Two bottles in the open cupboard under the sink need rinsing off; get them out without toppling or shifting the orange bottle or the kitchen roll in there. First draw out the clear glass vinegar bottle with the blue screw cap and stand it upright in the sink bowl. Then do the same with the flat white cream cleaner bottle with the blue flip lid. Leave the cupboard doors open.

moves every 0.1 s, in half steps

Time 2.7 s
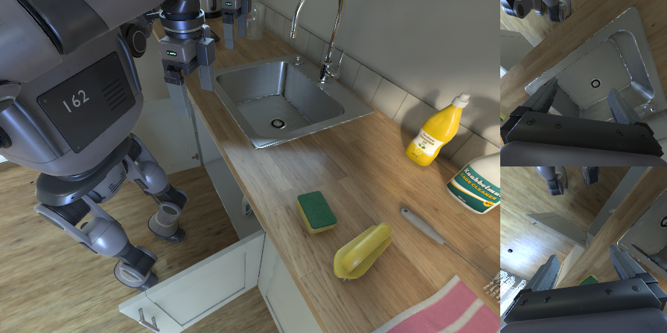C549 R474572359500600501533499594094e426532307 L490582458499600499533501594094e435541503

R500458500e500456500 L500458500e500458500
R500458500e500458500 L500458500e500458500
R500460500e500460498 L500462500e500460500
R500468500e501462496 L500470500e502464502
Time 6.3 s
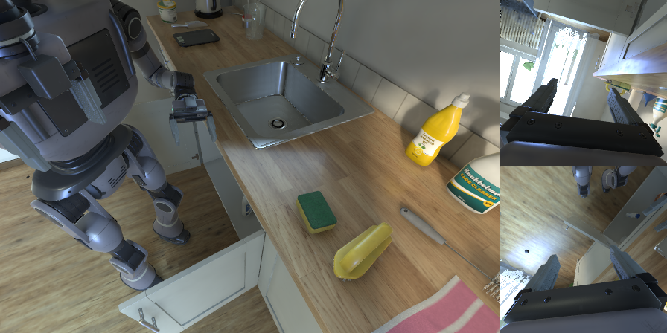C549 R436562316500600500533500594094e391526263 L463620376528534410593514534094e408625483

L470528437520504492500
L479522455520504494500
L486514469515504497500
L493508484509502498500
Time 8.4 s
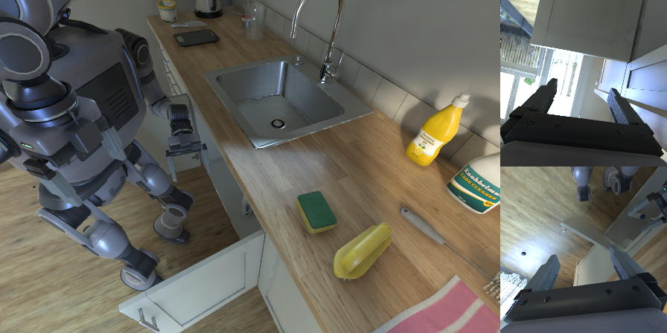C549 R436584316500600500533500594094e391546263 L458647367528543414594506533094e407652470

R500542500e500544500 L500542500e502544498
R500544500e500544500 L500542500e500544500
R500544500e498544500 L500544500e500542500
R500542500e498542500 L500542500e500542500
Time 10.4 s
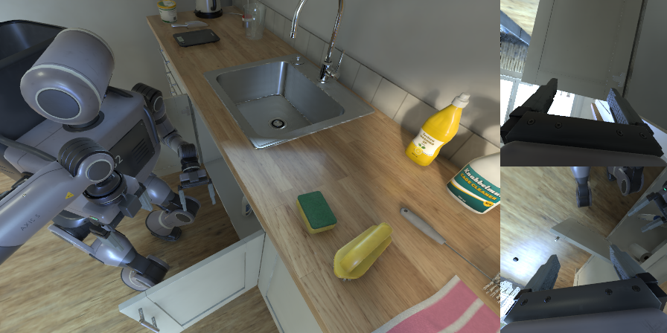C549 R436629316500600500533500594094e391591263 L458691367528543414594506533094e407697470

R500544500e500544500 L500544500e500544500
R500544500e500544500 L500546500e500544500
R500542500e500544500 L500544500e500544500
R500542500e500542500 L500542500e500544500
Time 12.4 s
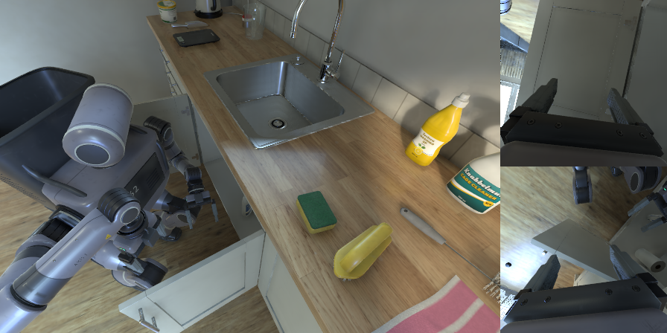C549 R436662316500600500533500594094e390625264 L458724367528543414594506533094e408732469

L538504526504486501500
L557506542504478503500
L569508553504472503500
L581510565505468503500
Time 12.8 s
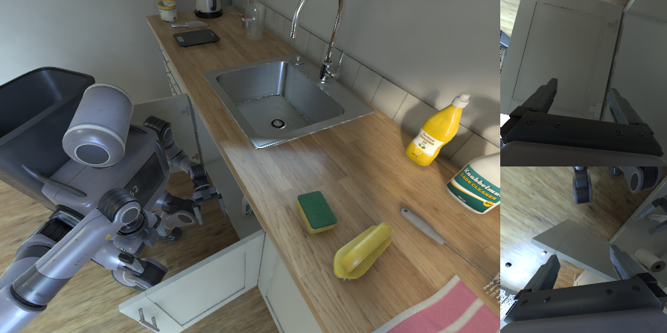C549 R436662316500600500533500594094e390625264 L469725375538545420589506546094e408731471

L585512574507466504497
L586514581505464503500e495498503
L581514584505464503500e492500500
L576516587504466503500
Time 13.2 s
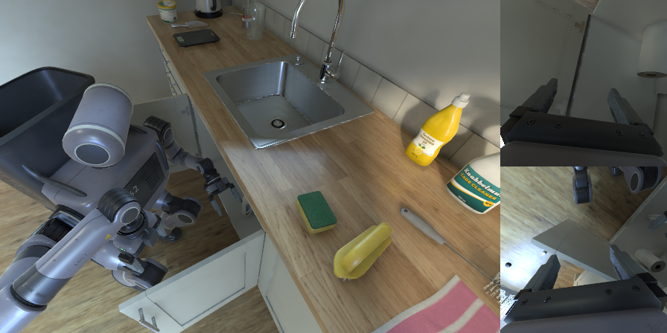C549 R436662316500600500533500594094e390625264 L487728391555550433574506567094e408731472

L574518588504466503500
L569520592504466501500
L564520595504468501500
L560522598502470500500
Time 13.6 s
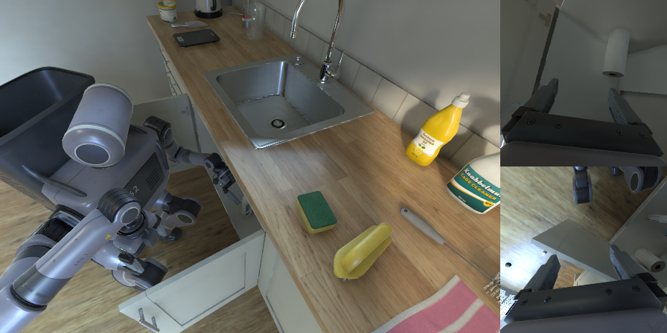C549 R436662316500600500533500594094e390625264 L501732410569552449557505582091e408730474

L553524599502470500500
L549526600502470498500
L547528601502472498500e489500502
L542528604502474498500e491498502
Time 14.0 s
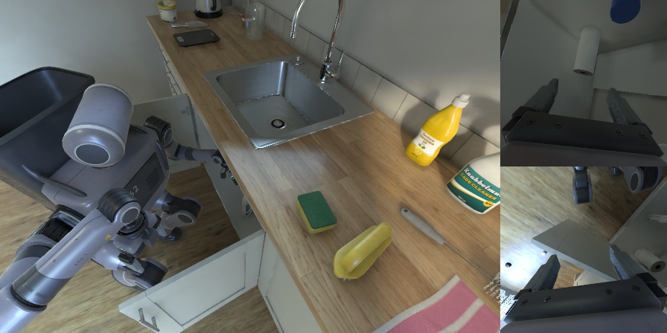C549 R436662316500600500533500594094e390625264 L511737428577553463541504591091e406729476

L538528604502474498500
L538530604502474498500
L539532602502476498500
L542532602502476498500
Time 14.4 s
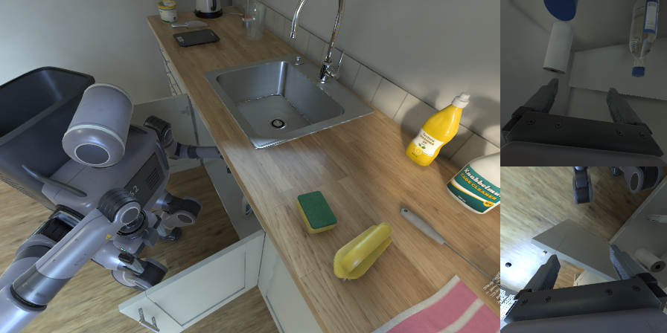C549 R436662316500600500533500594094e390625264 L521744452583553480522503598091e406728478

L545532599502476498500
L548536593502478498500
L552538584502480498500
L552536568502482498500
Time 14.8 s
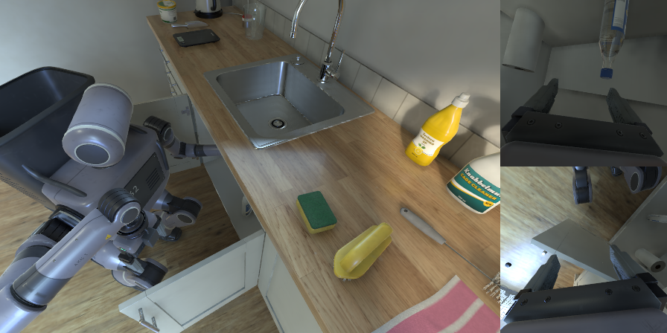C549 R436662316500600500533500594094e390625264 L530751469585552493508501600091e413728478

L549532549502488498500
L541528529502492500500
L532522515
L518512504
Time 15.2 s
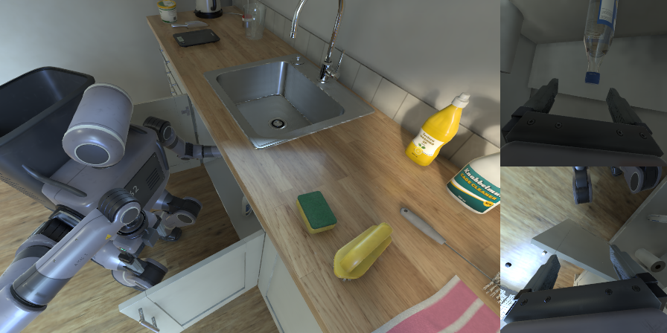C549 R436662316500600500533500594094e390625264 L540758478586552500500500600091e421728476

hold
hold
L500500500
L502502502
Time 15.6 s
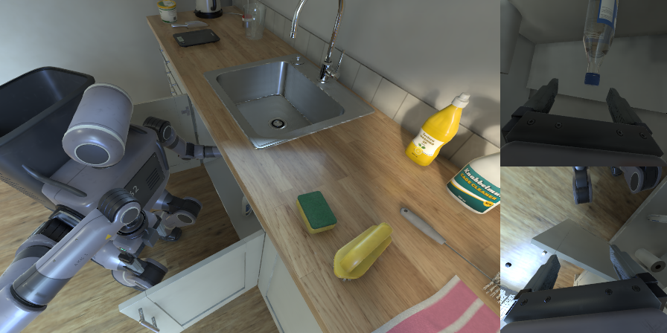C549 R436662316500600500533500594094e390625264 L541758478586552500500500600091e422728476

L506510509
L515522517500500500490
L531532519
L544538515500500500479
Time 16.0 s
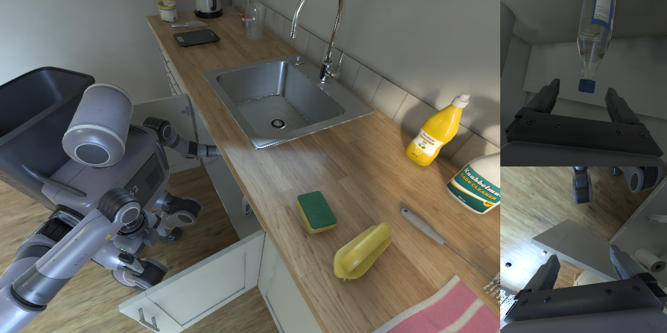C549 R436662316500600500533500594094e390625264 L546763481586552500500500600072e426726477

L547534510
L542528506500500500489
L534520503
L524516501
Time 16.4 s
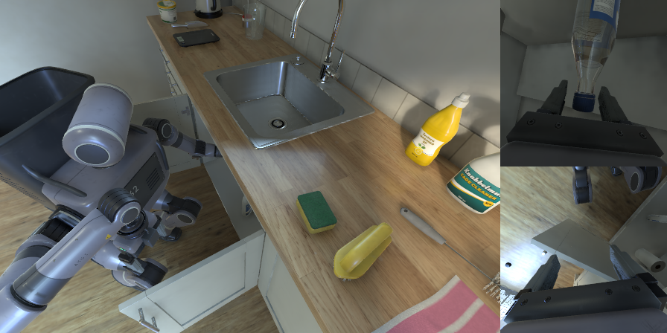C549 R436662316500600500533500594094e390625264 L554769482586552500500500600059e437723476

L512508500
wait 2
L500500500500500500460
L500500500500500500460
L500500500500500500460
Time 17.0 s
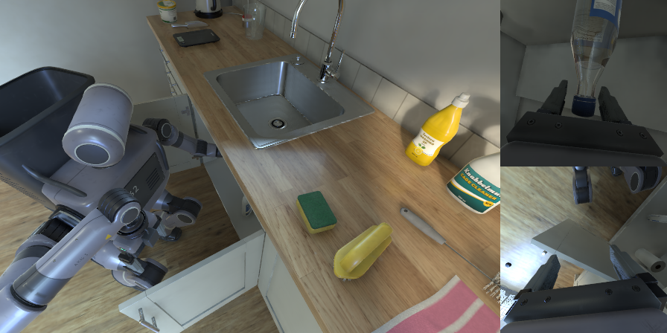C549 R436662316500600500533500594094e390625264 L555770482586552500500500600047e439722476

hold
L500500500500500500466
hold
hold
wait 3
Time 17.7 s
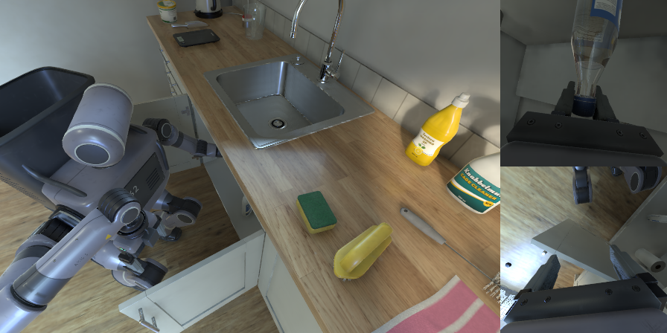C549 R436662316500600500533500594094e390625264 L555770482586552500500500600033e439722476

L498486500
L495470495500502500500
L495450483500506498500
L497438465500512498500
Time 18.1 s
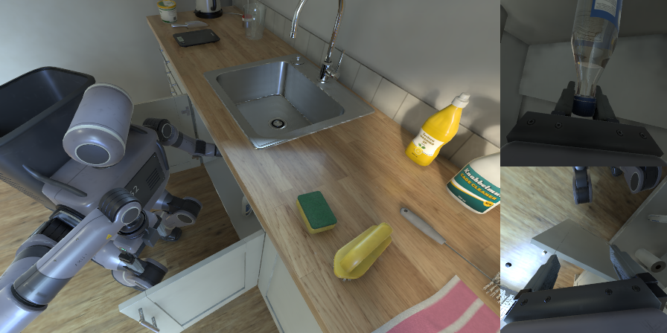C549 R436662316500600500533500594094e390625264 L554765481586552498502500600033e436723477

L494440440500520500500
L493444415500528500500
L491458392500534500500
L489470383500538500500
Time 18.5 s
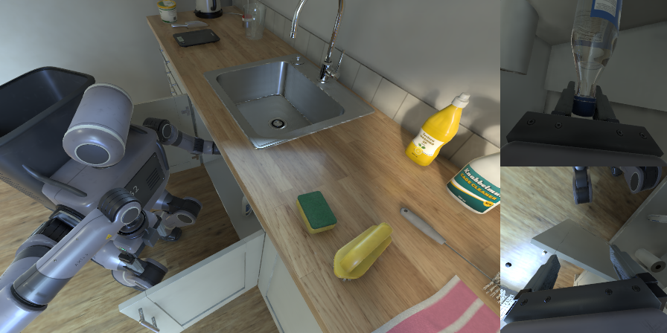C549 R436662316500600500533500594094e390625264 L552755464584552483520500598033e435721480

L481474384498536500500
L472468388500532500500e498504498
L461466392500526500500
L451462398500522500500
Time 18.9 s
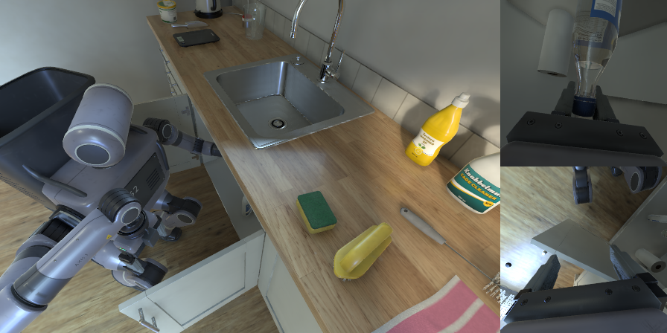C549 R436662316500600500533500594094e390625264 L546750441578552465541500591033e434722480

L444460405500518500500
L437456410500514500500
L432456415500512500500
L429454418500510500500
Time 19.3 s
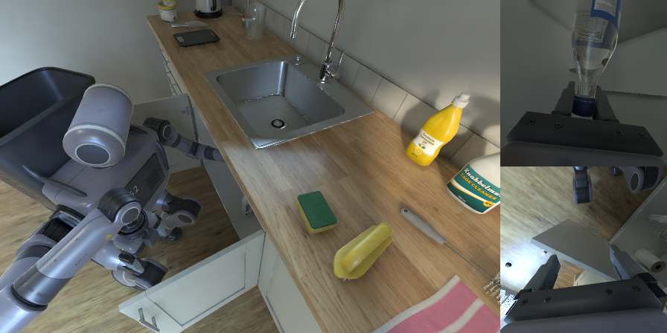C549 R436662316500600500533500594094e390625264 L533742422574552457551500586033e429725478

L426454420500510500500
L422456421500512500500
L418462422500516500500e474516478
L415464424498518500500e475514481
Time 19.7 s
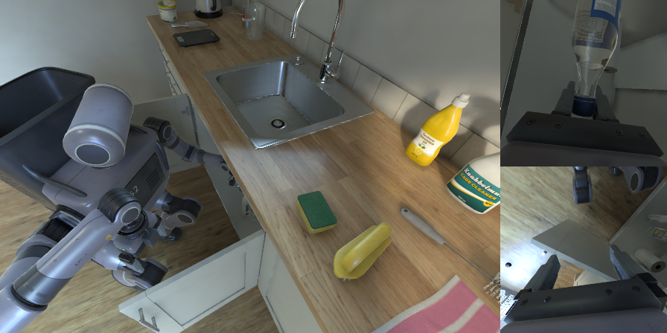C549 R436662316500600500533500594094e390625264 L517734407570552451558500582033e423729473

L414466423498522500500
L414468423500524500500
L411472425502526500500
L409474424500526500500
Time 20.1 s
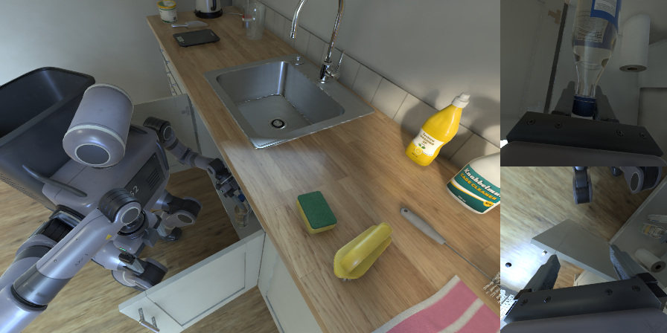C549 R436662316500600500533500594094e390625264 L499728391561552440570500571033e420731471

L407476426500528500500
L407476426500530500500
L408478428500532500500
L410478431500532502500
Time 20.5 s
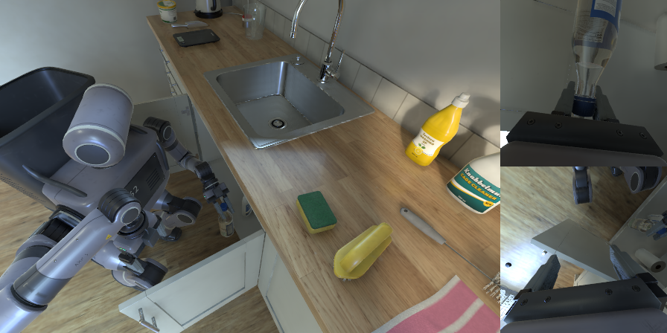C549 R436662316500600500533500594094e390625264 L480723376548551429583499555033e419732467

L418482441500528502500
L431484449500524500500e502508472
L447490461500520500500
L461490472500516502500
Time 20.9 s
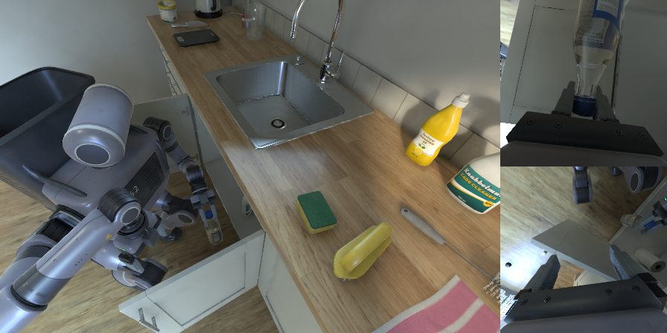C549 R436662316500600500533500594094e390625264 L465721365535551422592498540033e420734462

L475494485
hold
hold
hold
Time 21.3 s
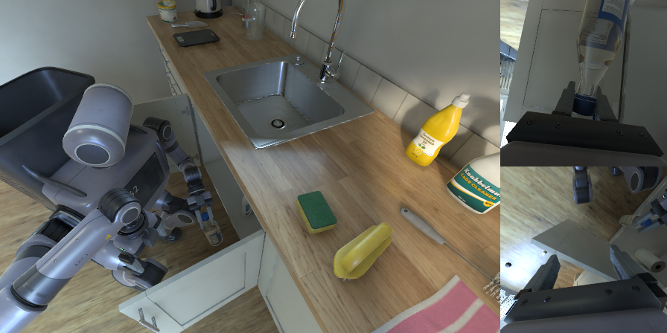C549 R436662316500600500533500594094e390625264 L463720364532551420593498536033e421734461

R500498500
R500494500e500494500 L496492499e498494498
R500488500e500486500 L496486501e498488498
R500480500e500480500 L496478501e498480498
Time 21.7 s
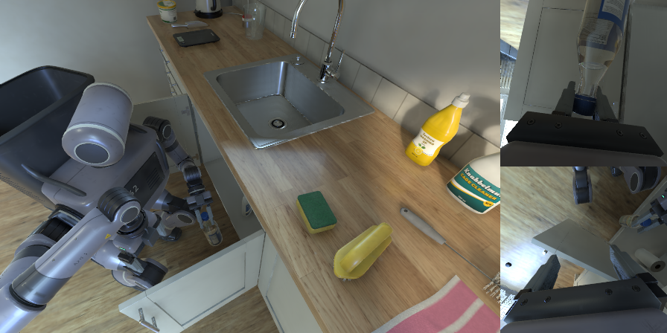C549 R436661316500600500533500594094e390624264 L462719363532551420593498536033e420733461

R498474500e500474500 L498472502e501474496
R498466502e500466500 L498464502e503466496
R500460502e500460500 L500456502e503460496
R500454500e500456500 L500452502e505456497
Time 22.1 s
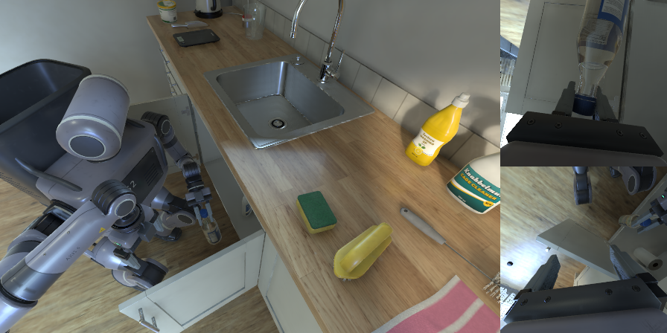C549 R436654316500600500533500594094e390617264 L462712363531551420593499536033e420726461

R500450500e500454500 L500446502e507456493
R500448500e500454502 L498444502e508458491
R500450500e500456502 L500446502e507458493
R500456500e500458500 L502454500500500498500e504458499
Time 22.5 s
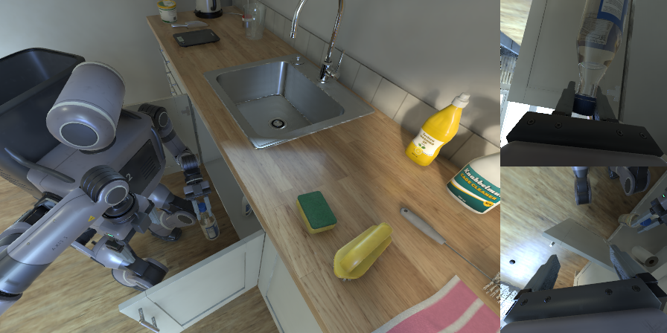C549 R436643316500600500533500594094e390607264 L462701363531551420593501536032e421717460

R498458500e500458500 L502456500e502458500
R500460500e500458500 L500456502e500458500
R500460500e500458500 L500458502e500458500
R500460500e500460500 L500456502e502458498
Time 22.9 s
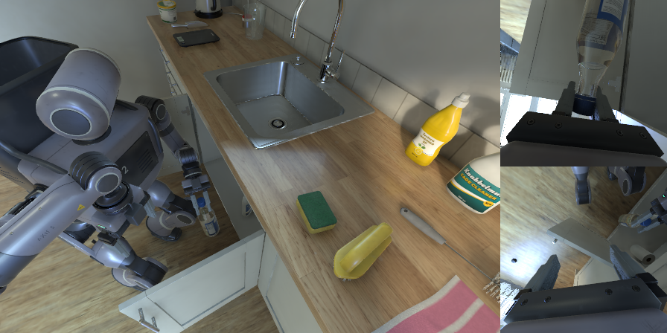C549 R436635316500600500533500594094e390599264 L462693363531551420593500536032e421708460

R498460500e500460500 L500456500e502458498
R498456500e500458500 L500452500e503458496
R500458500e500458500 L500456500e500458498
R500458500e500458500 L500456502e500458500
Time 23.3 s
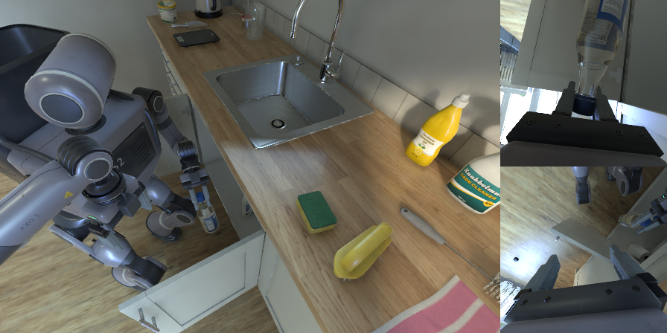C549 R436626316500600500533500594094e390590264 L462684363531551420593500536032e421700460

R500460500e500458500 L500458502e500458500
R500460500e500458500 L500456502e502458500
R500460500e500460500 L498456502e502458500
R498458500e500460500 L498456502e502458498
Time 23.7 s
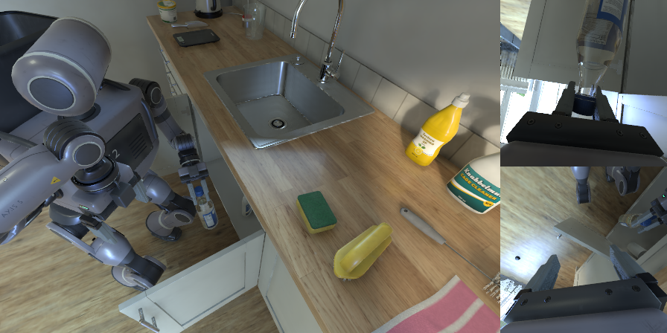C549 R436617316500600500533500594094e390581264 L462676364531551420593500536032e421691460

R498458500e500460500 L500456500e502458498
R500458500e500458500 L500456500e502458498
R500460500e500458500 L500454500e502458498
R500460502e500458500 L500456502e500458498
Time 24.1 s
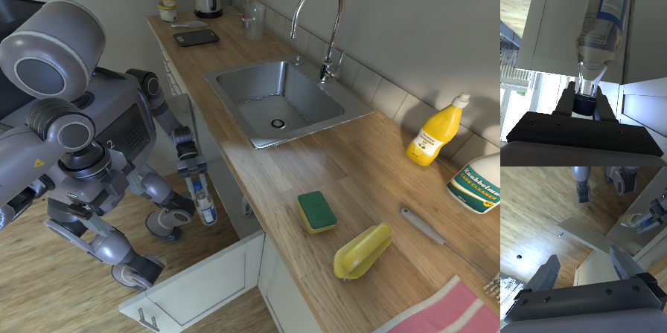C549 R436609316500600500533500594094e390573264 L462667363531551420593500536032e421682460

R500460502e500458500 L500456502e500458498
R500456500e500458500 L498452502e504458499
R498456500e500458500 L498452500e505458497
R498458500e500458500 L500454500e502458498
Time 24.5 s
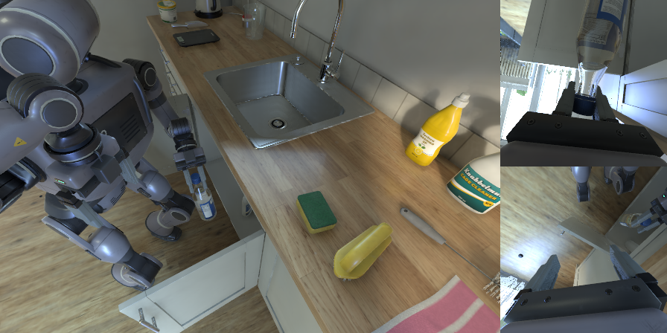C549 R436600316500600500533500594094e390564264 L462658363531551420593500536032e421674460

R500460500e500460498 L500458502e500458500
R500458500e500458500 L500456502e502458500
R500458500e500458500 L500456502e502458500
R498458500e500458500 L500454500e502458498
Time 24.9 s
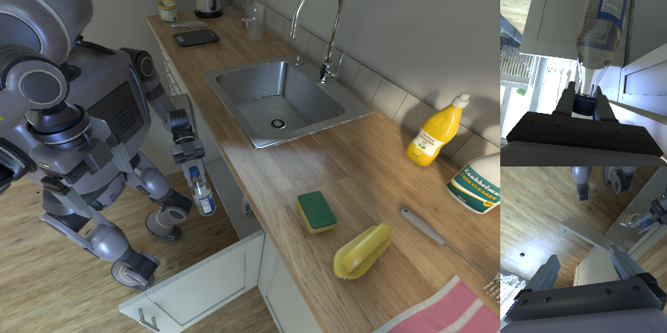C549 R436591316500600500533500594094e390555264 L462649363531551420593500536032e421665460

R500458500e500458500 L500454502e502458498
R500456500e500458500 L500454502e502458498
R500458500e500458500 L498456502e502458498
R498460500e500460500 L498458500e500458498
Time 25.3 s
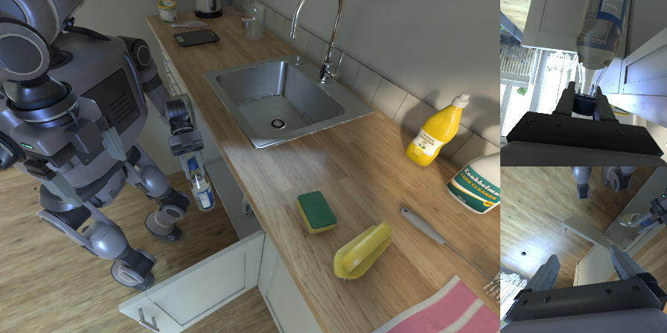C549 R436582316500600500533500594094e390547264 L462641364531551420593500536032e421656460

R498460500e500460500 L500456500e500458498
R500458500e500458500 L500456500e502458498
R500458500e500458500 L500454502e502458498
R500458502e500458500 L500456502e502458500
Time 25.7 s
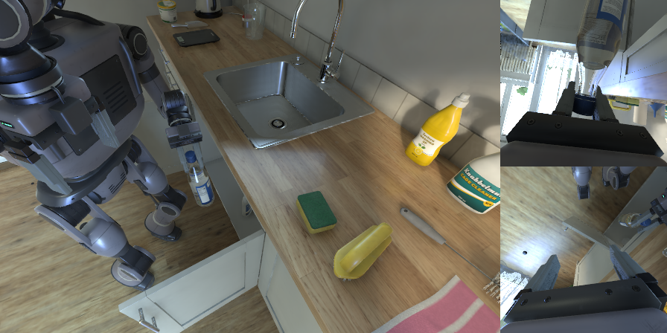C549 R436574316500600500533500594094e390538264 L462632363531551420593500536032e421648460

R498460502e500458500 L500456502e500458500
R498462500e500460498 L498458502e500458500
R500464500e500460498 L498460502e498458502
R500468500e500462498 L498466500e495456505
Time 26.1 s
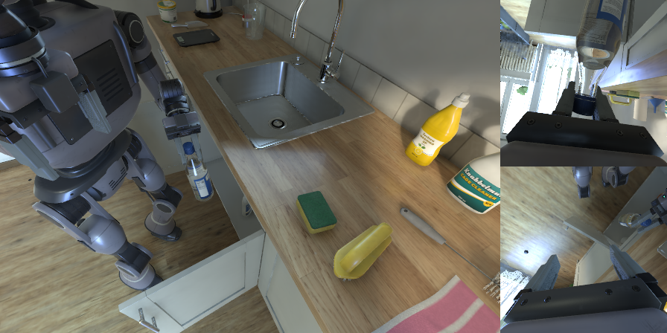C549 R436566316500600500533500594094e390530264 L462624363531551420593500536032e421639460

R500476500e500470498 L500474500e497466504
R500484500e498482498 L500482502e500480502
R498492500 L500488502e502492498
hold
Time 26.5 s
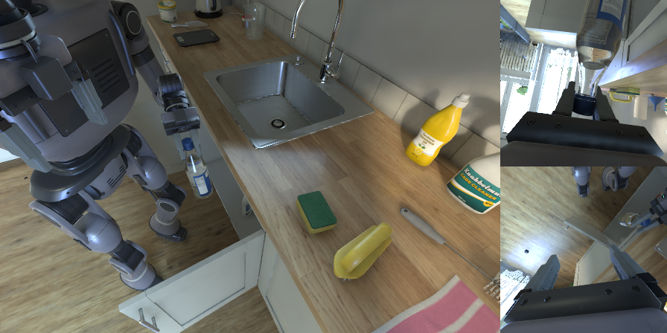C549 R436562316500600500533500594094e390525263 L462621363531551420593500536032e420634461

hold
R500498500
hold
hold
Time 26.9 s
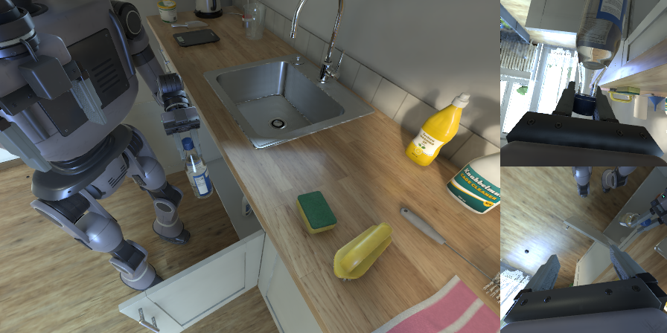C549 R436562316500600500533500594094e390525264 L462620363531551420593500536032e420634461

L507478495502496498500
L517458489502490498500
L528436481500484500500
L535426479498482500500
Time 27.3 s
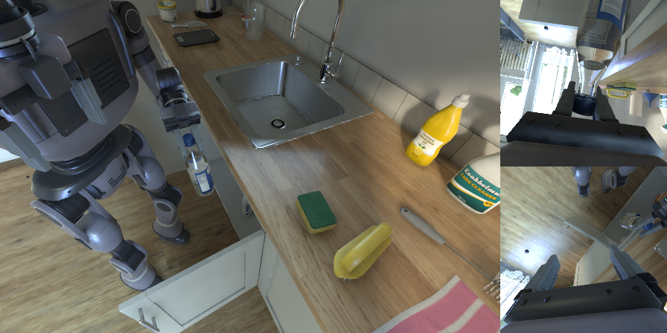C549 R436562316500600500533500594094e390525264 L465614361536552423591500542032e425635452

L542412476498478498500
L544404476500476498500
L546398477500474500500
L545398479500472500500
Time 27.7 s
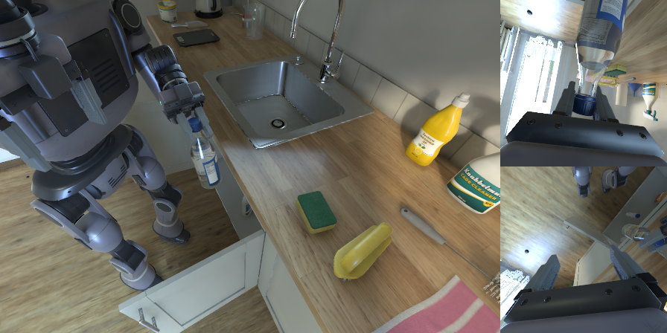C549 R436562316500600500533500594094e390525264 L474595356548552430583500556032e439630430

L546400483498472498500
L543408490498474498500
L538422502498476498500
L532438513500478500500
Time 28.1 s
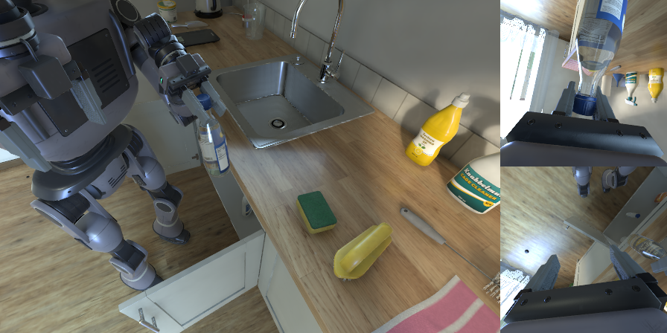C549 R436562316500600500533500594094e390525264 L483577354561551440570500571032e451617413

L528458522500482500500
L523472529500486500500
L520480531500490498500
L519480528500492498500e571464563
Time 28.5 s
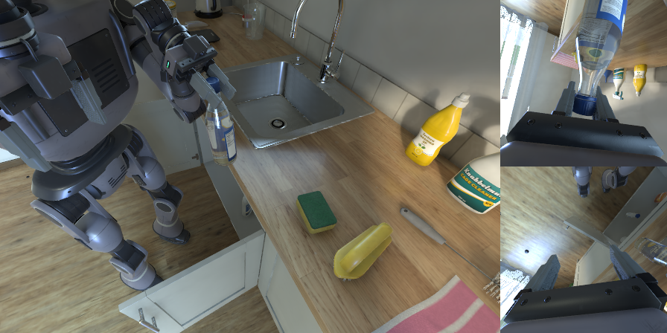C549 R436562316500600500533500594094e390525264 L489571359567552446562500578032e456612411

L528482544500486498500e602442610
L546486577500480500500e587442624
L552488596502480500500e553462613
L553488603502480500500e529476600
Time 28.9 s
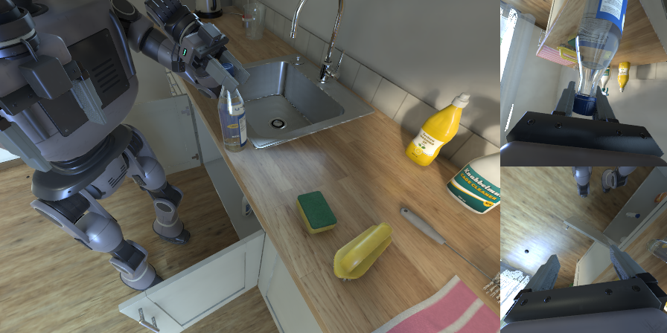C549 R436562316500600500533500594094e390525264 L497569372573551454553500585032e472602433

L553492601500480500500e515480605
L553496601500482500500e508474622
L555502601500482498500e496468632
L556508597502484500500e483482615
